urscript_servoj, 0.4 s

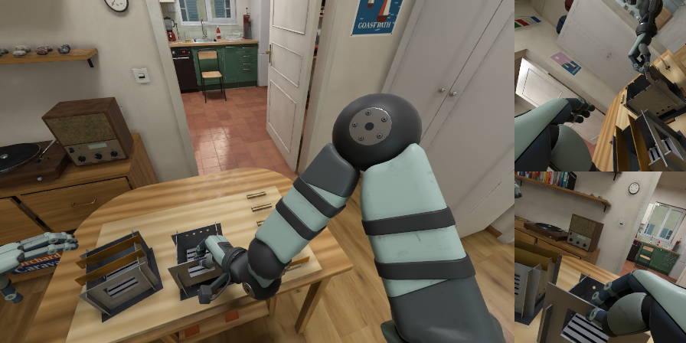R joints 135 7 43 140 26 55 30, 414 27 162, 20 57 -80, 97 1 25, 0, tips 13 37 103, 19 46 105, 5 44 105, -8 36 47. L joints 169 86 21 106 41 -43 -109, 445 306 233, 19 -37 -91, -42 81 -42, 81, tips 13 22 96, 18 -101 97, 3 -102 98, -10 -102 95. Torso joints 740. Base. Camera 135 -24 644, 73 -25 -63, -32 -95 0
servoj([2.3493, 0.1149, 0.7556, 2.4406, 0.4484, 0.9609, 0.5288]) # right
rq_move(255) # right
set_thumb([0.013, 0.037, 0.103]) # right
set_index([0.019, 0.046, 0.105]) # right
set_middle([0.005, 0.044, 0.105]) # right
set_ring([-0.008, 0.036, 0.047]) # right
servoj([2.9462, 1.4940, 0.3608, 1.8513, 0.7119, -0.7542, -1.9001]) # left
rq_move(0) # left
set_thumb([0.013, 0.022, 0.096]) # left
set_index([0.018, -0.101, 0.097]) # left
set_middle([0.003, -0.102, 0.098]) # left
set_ring([-0.010, -0.102, 0.095]) # left
set_torso([0.740])
set_base([0.000, 0.000, 0.0000])

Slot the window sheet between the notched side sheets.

servoj([2.2614, 0.0843, 0.7212, 2.4146, 0.4250, 1.0439, 0.4936]) # right
set_thumb([0.014, 0.068, 0.083]) # right
set_index([0.015, 0.026, 0.094]) # right
set_middle([0.004, 0.027, 0.093]) # right
servoj([2.9473, 1.4952, 0.3610, 1.8519, 0.7134, -0.7537, -1.9004]) # left
set_thumb([0.013, 0.023, 0.096]) # left
set_middle([0.003, -0.102, 0.097]) # left
set_ring([-0.011, -0.102, 0.094]) # left
set_base([0.000, 0.000, -0.0001])
